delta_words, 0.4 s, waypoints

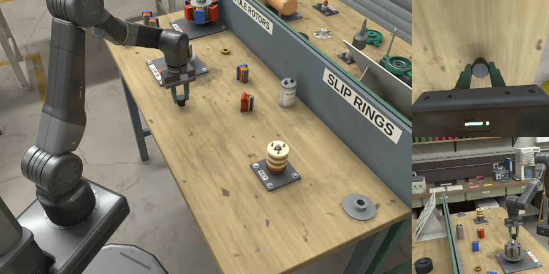R -128 863 1066, 0 100 0, -91 0 -41, 33. Camera 903, -3 71 71, 100 4 0

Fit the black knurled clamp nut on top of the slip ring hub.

R right 37 up 90 near 40 ccw 9 close 6
